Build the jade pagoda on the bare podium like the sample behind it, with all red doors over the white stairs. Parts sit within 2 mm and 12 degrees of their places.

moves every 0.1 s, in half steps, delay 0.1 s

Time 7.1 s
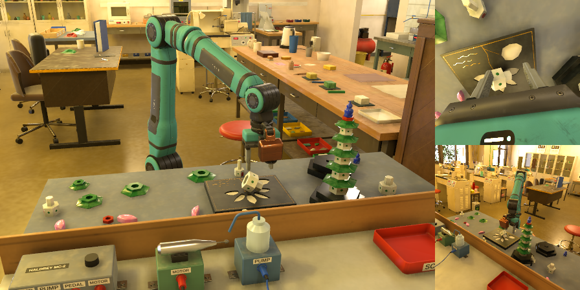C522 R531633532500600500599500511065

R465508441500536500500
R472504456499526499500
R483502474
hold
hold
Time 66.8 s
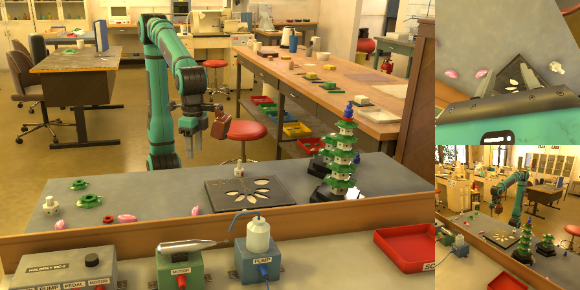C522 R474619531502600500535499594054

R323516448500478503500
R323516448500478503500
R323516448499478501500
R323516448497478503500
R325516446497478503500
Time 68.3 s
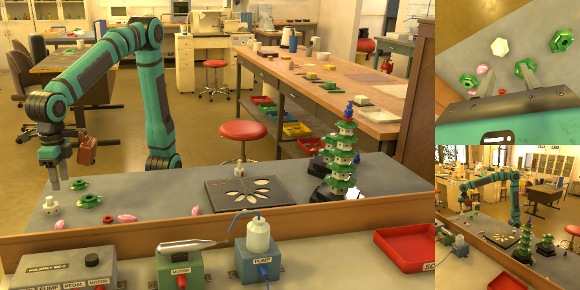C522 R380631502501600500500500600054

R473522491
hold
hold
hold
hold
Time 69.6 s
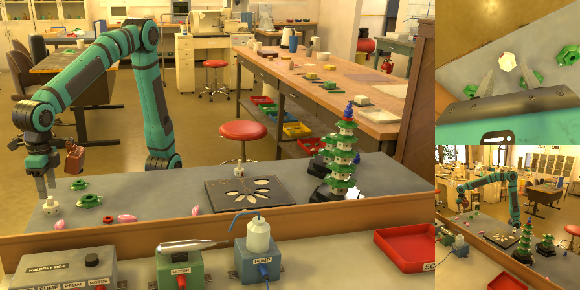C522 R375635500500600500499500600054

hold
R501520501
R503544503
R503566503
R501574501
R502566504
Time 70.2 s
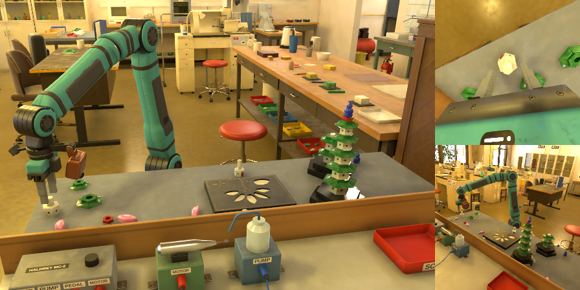C522 R375642500500600500499500600054

R500550503
R502530504
R501514501
hold
R501500501500500500476
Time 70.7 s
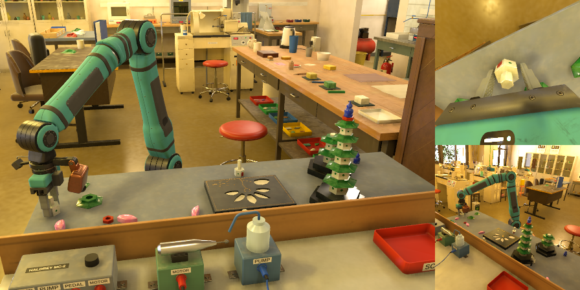C522 R375650500500600500499500600054

R501498501
hold
hold
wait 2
R503474503
R510450504
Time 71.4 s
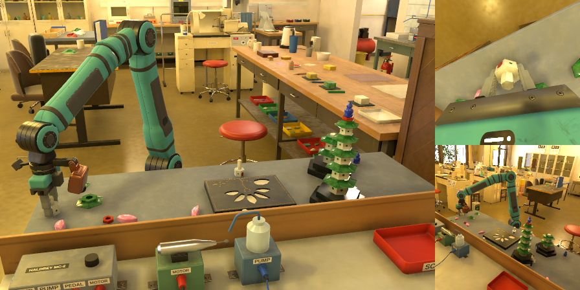C522 R375651500501600500499500600042

R537422512499502501500
R571406523499506501500
R609410534499512501500
R638424544500520500500
R657444550500530500500
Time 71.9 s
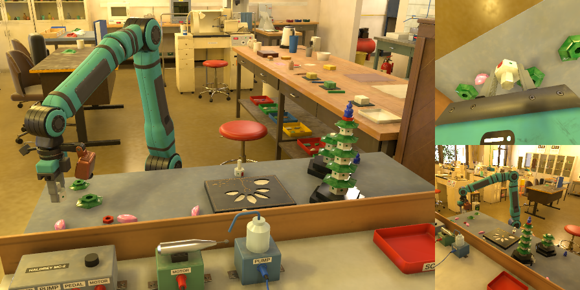C522 R386637503500600499503501600042

R667458554501536499500
R671468555500542497500
R673472557500546497500
R673474557499548499500
R673474557500548500500
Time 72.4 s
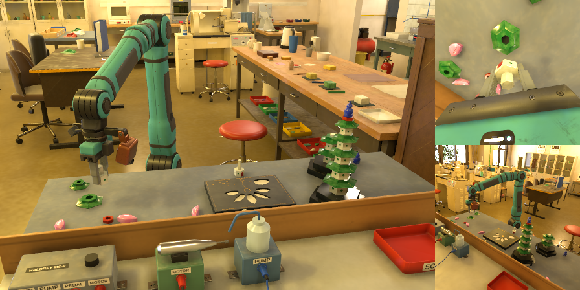C522 R417629513499600500528500596042

R673476557500548500500
R674476555500548497500
R671476555500548497500
R673476554500548497500
R671476555500548497500
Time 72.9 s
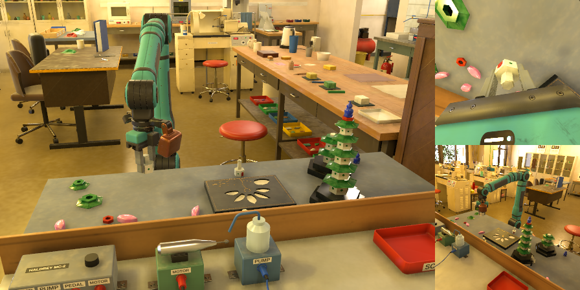C522 R450625523499600500556501583042

R673476557501548499500
R673476557500548497500
R674476555500548497500
R673476554500548497500
R673476554501548499500
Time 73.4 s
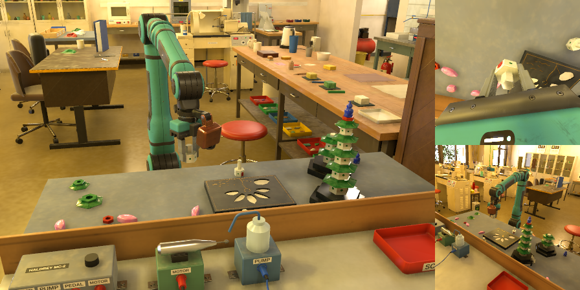C522 R483621534499600500579501561042

R673476557501548499500
R673476557501548499500
R673474557499548499500
R673476557500548500500
R674476555501548499500
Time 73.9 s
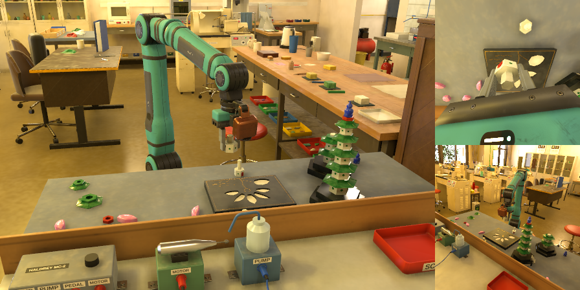C522 R515617544499600500594501533042

R674476555501548499500
R673476554501548499500
R673476554500548497500
R671476555500548497500
R673476557501548499500
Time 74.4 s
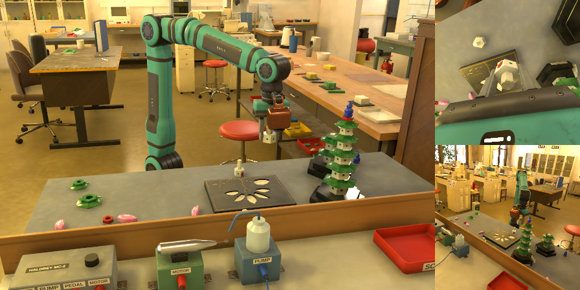C522 R548612554499600500600501503042

R673476557501546499500
R674478555500542500500
R670482554500536500500
R664488552500528500500
R647496547501520499500
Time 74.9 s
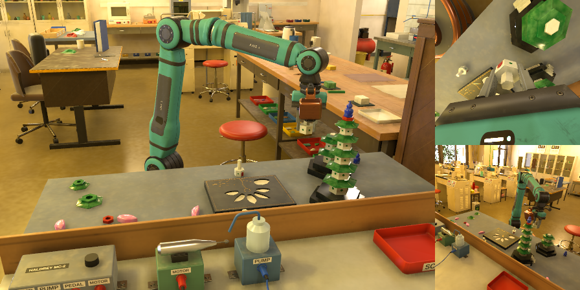C522 R581608564499600500597501475042

R622506541
R586514530
R556520521
R530516511
hold
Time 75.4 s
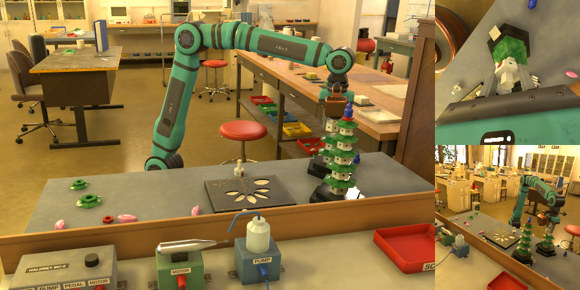C522 R600611570499600500595501468042

R503502503499502499500
R499498501
hold
R499496501500500500500
hold
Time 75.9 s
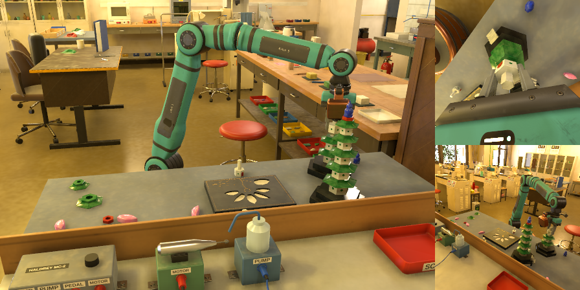C522 R602612571500600500595500468042

R499500501
R497502500499500499500
R497506500
R497508500
R497512503
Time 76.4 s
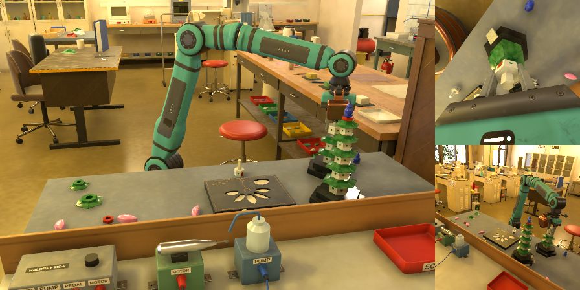C522 R602613571500600500595500468042

R497514503
R497512503
R499508501
hold
hold
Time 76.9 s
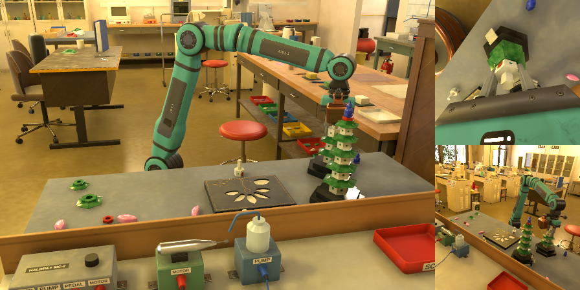C522 R602616571500600500595500468042

R499500501500500500513
hold
hold
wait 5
R494496503
hold
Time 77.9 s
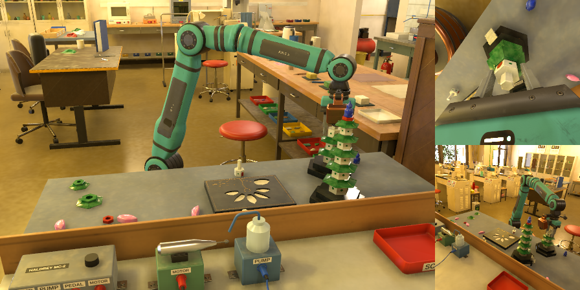C522 R602616571500600500595500468055

hold
R496496502
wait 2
R499474501
R499450501
R496418502
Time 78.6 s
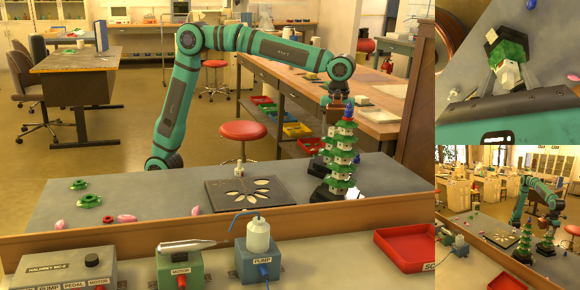C522 R601615571500600500595500468055

R489402501
R460412491
R423434481
R381466470501496499500
R351488462501494499500
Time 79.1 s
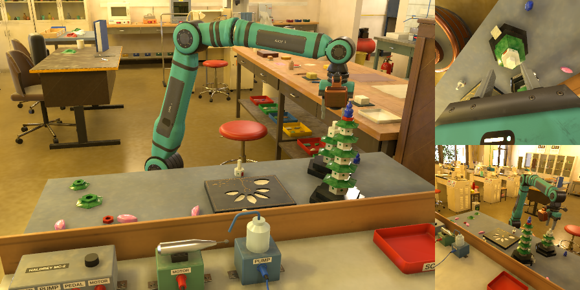C522 R595600569500600500595500468055

R334510457500492500500
R327522456500490500500
R325530455499488501500
R324532456499486501500
R324532456499486501500
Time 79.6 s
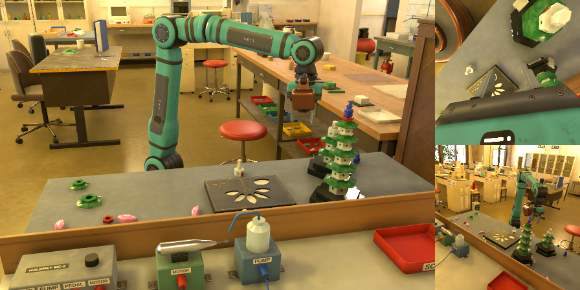C522 R564602560501600501596499474055

R324532456499486501500
R324532456499486501500
R325534455499486501500
R322534455499486501500
R322534455499486501500
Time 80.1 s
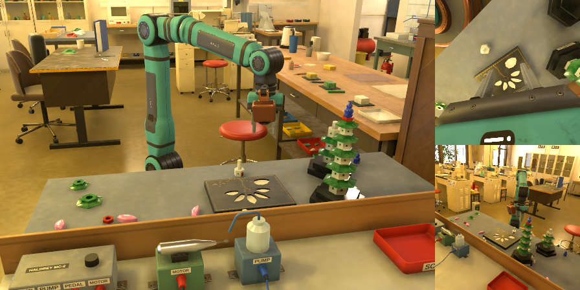C522 R531609551501600501598499483055

R322534455499486501500
R322532455499486501500
R324532453499486501500
R324532453499486501500
R324534453499486501500
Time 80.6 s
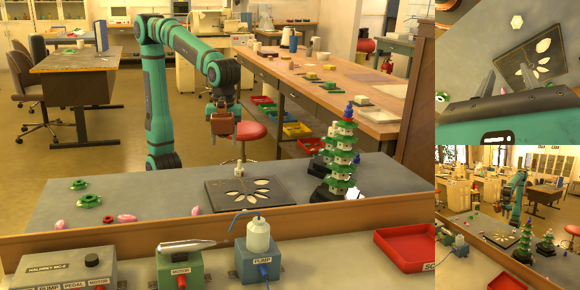C522 R497616542501600501600499492055

R322534455499486501500
R322534455499484501500
R324534453499484501500
R324534453499486501500
R324534453499486501500
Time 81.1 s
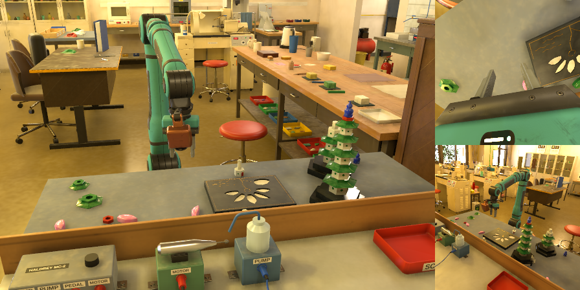C522 R464623533502600501600498502055

R324534453500486503500
R324534453500486503500
R324534453500486503500
R324536453499486501500
R328540455499488501500
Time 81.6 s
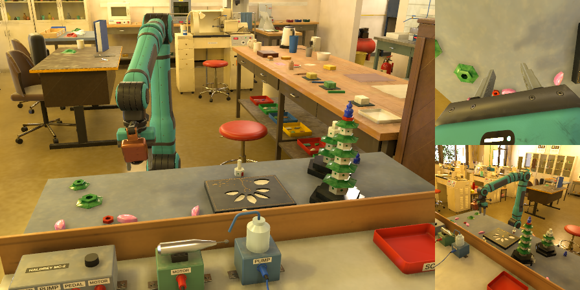C522 R431630524502600501599498510055

R337544457
R357548462500494503500
R382548469
R417546479
R448538486
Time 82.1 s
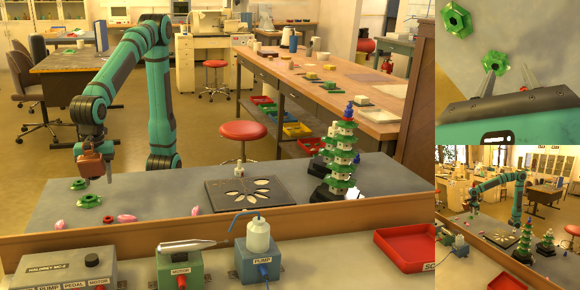C522 R403638517502600501599498515055

R474526493
hold
hold
R499500501
hold
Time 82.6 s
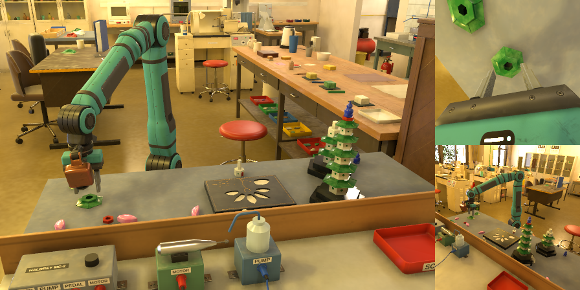C522 R398643515501600501599499516055

hold
hold
R501498501
R504498501
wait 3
R501498501
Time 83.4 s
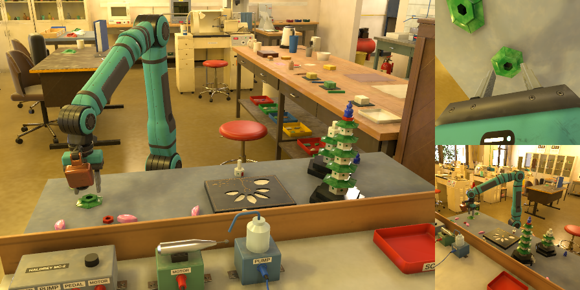C522 R398643515501600501599499516055

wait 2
R501514501499498501500
R503528503
R503536503
R503532503497500500500
R501520501
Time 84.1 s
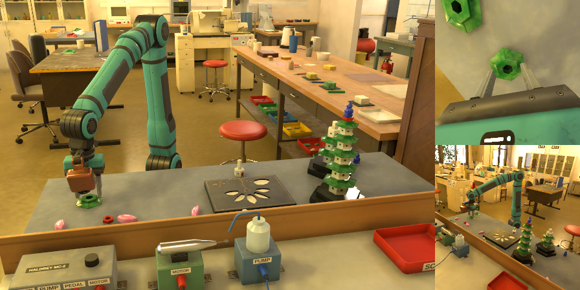C522 R399648515500600500599500516055

hold
hold
R501498501500500500478
hold
hold
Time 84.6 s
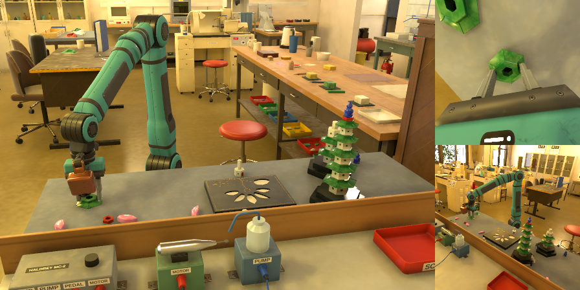C522 R399649515500600500599500516044

hold
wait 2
R503474503
R509450505
R536418511
R569400519499502501500
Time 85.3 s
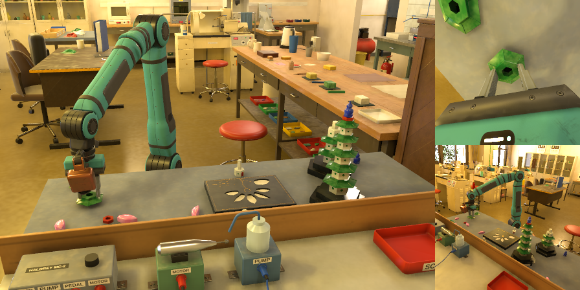C522 R400644516500600500599500516043

R608400530500504500500
R638410539500506500500
R656426545500510500500
R668440547500512500500
R672448548500514500500
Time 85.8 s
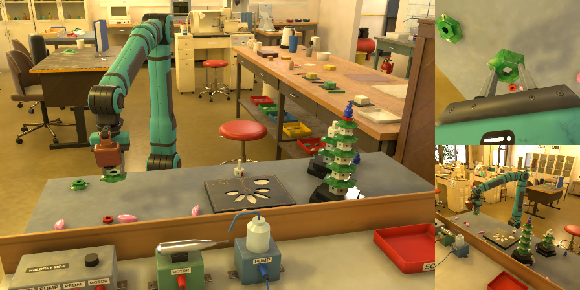C522 R424628522499600499599501512043

R674454550500514497500
R674456550500514497500
R675456551500514497500
R675456551501514499500
R675456551501514499500
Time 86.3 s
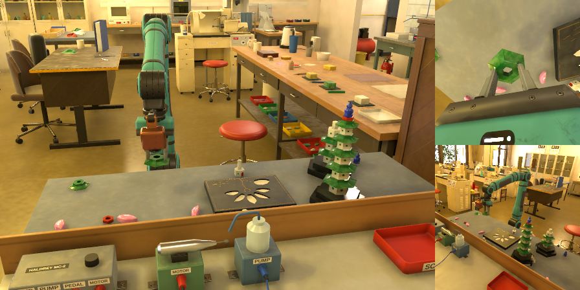C522 R457619531499600499600501503043

R675456551501514499500
R677456550500514497500
R677456550500514497500
R677456550500514497500
R677456550501514499500
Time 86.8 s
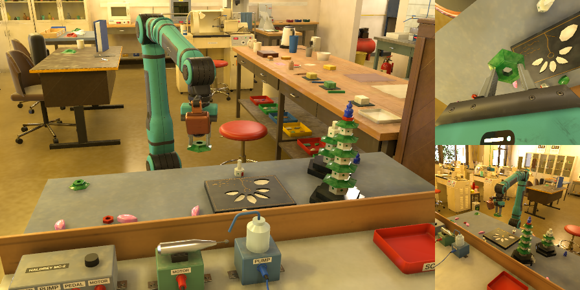C522 R491611540499600499600501493043

R677456550501514499500
R677456550501514499500
R675458551501514499500
R677458550501514499500
R677458550500514497500
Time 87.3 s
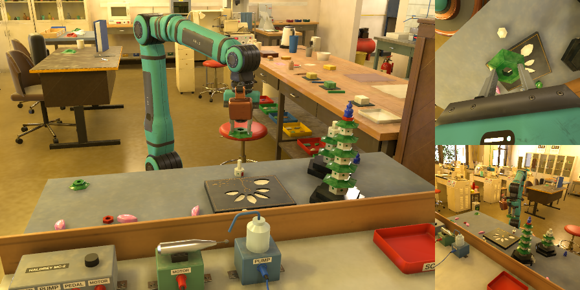C522 R524603550499600499599501484043

R677458550500514497500
R677460550500514497500
R677462550501514499500
R677466550501514499500
R678470551500514500500
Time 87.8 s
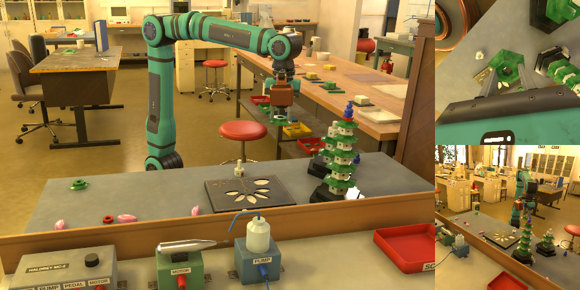C522 R558596559499600499597500475043

R678476551500512500500
R675484551500510500500
R668494547501508499500
R648508542501506499500
R622520535
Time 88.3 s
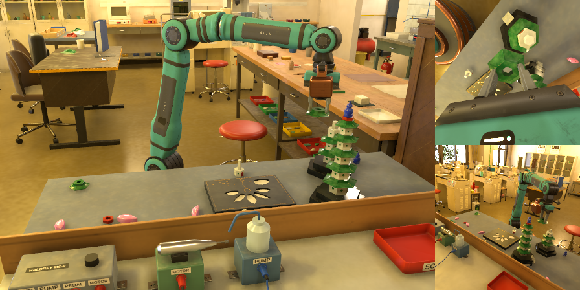C522 R590593568499600499595501469043

R586530524
R553530516
R524522509
R509512505
hold
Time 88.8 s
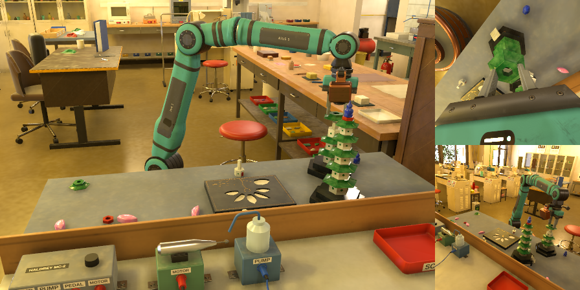C522 R602598571499600500595501468043

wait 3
R499496501
hold
hold
R496494502
hold
hold
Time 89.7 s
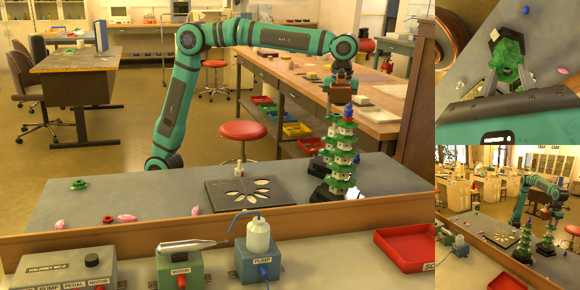C522 R602599571499600500595501468043

R496498502499502499500
R496500502
R496504502
R497508500
R497512500
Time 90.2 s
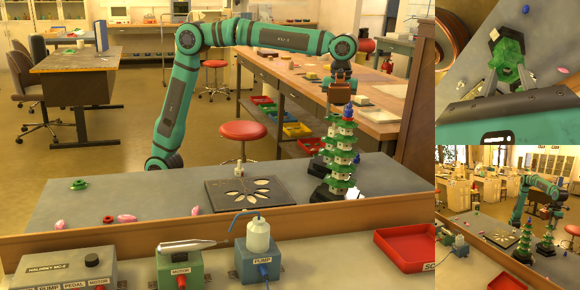C522 R601599571500600499595500467043

R499512501
R497512503
R497512503
R497512503
R499512501
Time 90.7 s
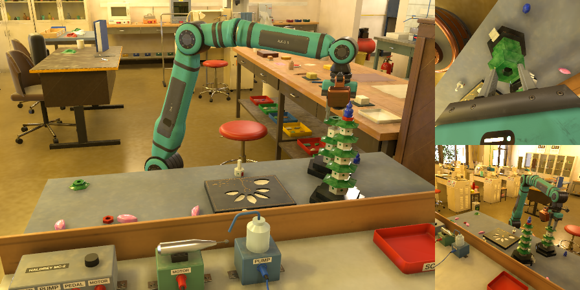C522 R601603571500600499595500467043

R499512501
R499512501
R499514501
R497512503
R497510503
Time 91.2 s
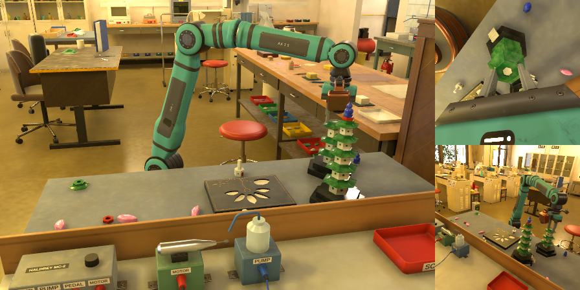C522 R601606571500600499595500467043

R497506503
R499504501
R499502501500500500513
hold
hold
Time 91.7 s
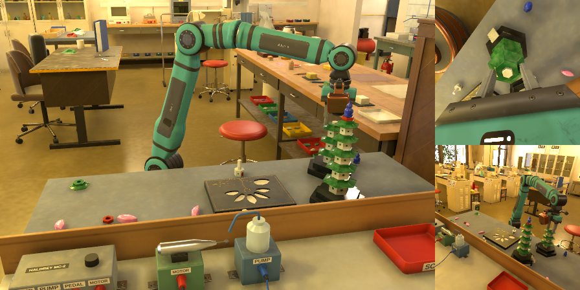C522 R601607571500600499595500467056

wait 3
R497474500499500499494
R493454496
R475444477499498499500
R452452454500494500500
R421476423497482500500
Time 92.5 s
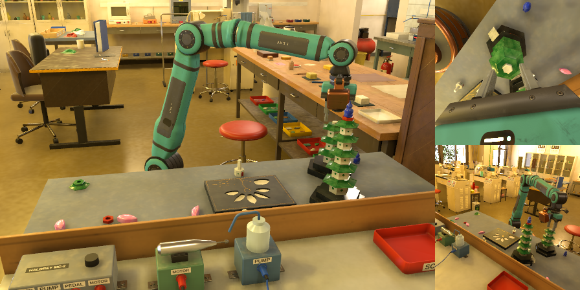C522 R600602569500600499595499468050

R399500400494470500506
R384520384490460502500
R379532377487452502500
R376540374487448502494
R376544374486446501500
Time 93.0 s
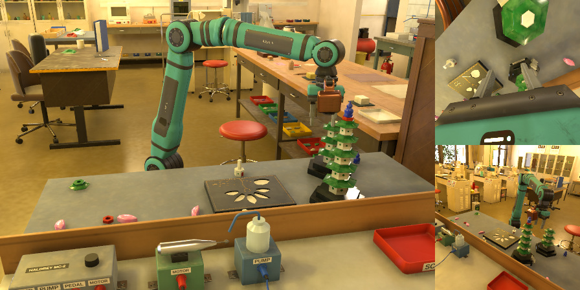C522 R581603549500600495599499489056

R376546374487444499500
R378546376487444499500
R378546376486444498500
R379546374486444498500
R379546374487444496500
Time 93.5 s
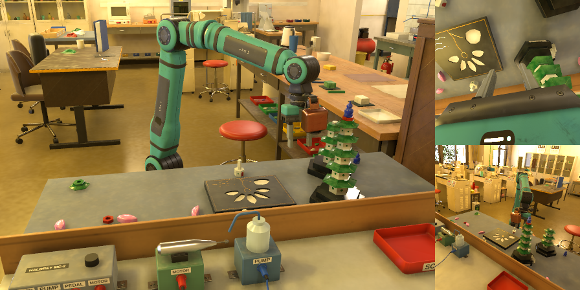C522 R558612525504599488597499526050

R379546374488446495500
R379548374488446495500
R381548376487446494500
R382552380490448493500
R387554387490454493500
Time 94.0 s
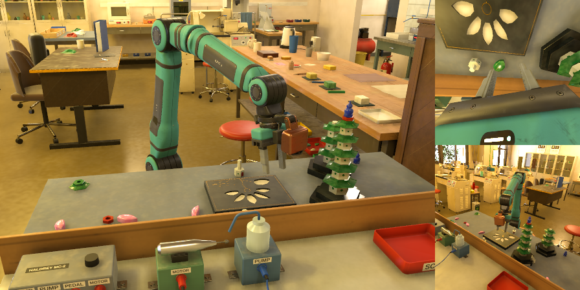C522 R536622500513598484581499559050

R402554400493466496500
R418552418494476497500
R442546442
R461540465
R479524484499498499500
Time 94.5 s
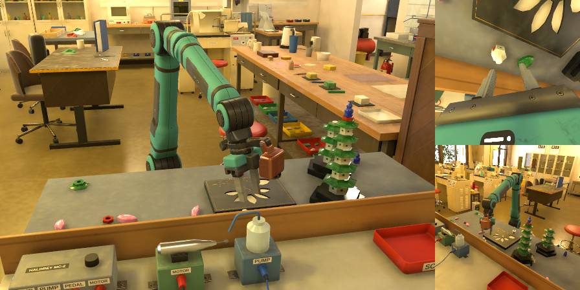C522 R519632483519597484568499574050

hold
hold
hold
R499498501
hold
R499502501
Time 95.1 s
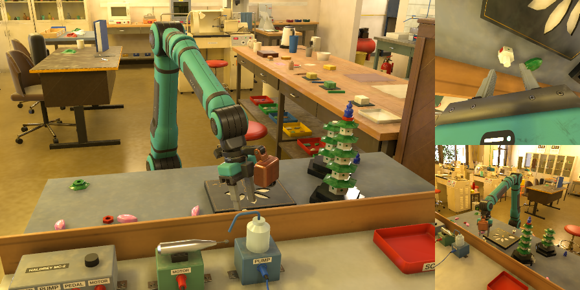C522 R518635482520597483567499574050

R500520500499504501500
R500542500499506501500
R501562501499508501500
R500570503
R499564501
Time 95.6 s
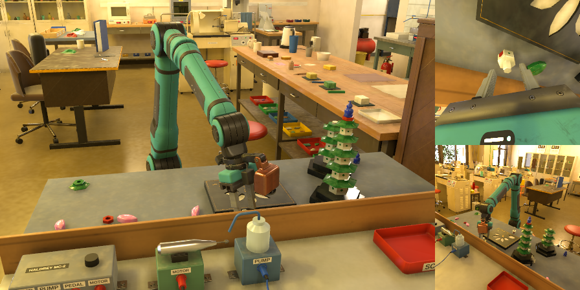C522 R518643481518597482570500572050

R499548501
R499530501
hold
hold
R499500501499500499476
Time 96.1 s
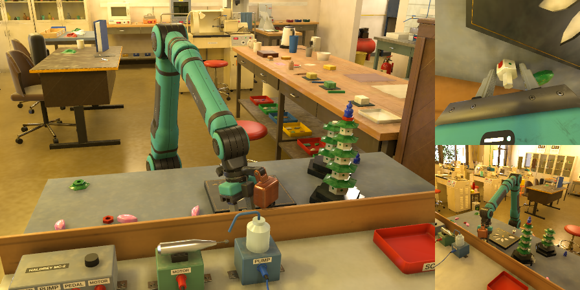C522 R518650481518597482570500571050

hold
hold
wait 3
R497476503
R502450507
R521416524500506500500
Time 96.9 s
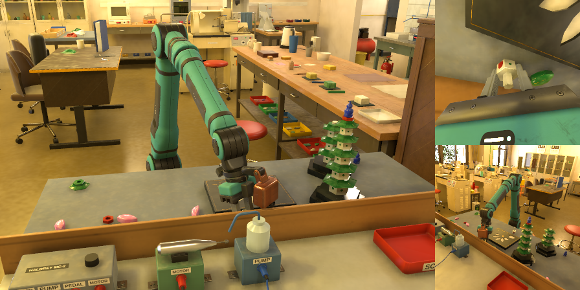C522 R518649481519597482570500571036

R545394549500512500500
R570390577500524500500
R590396598500534500500
R602410611500544500500
R609424618500548500500
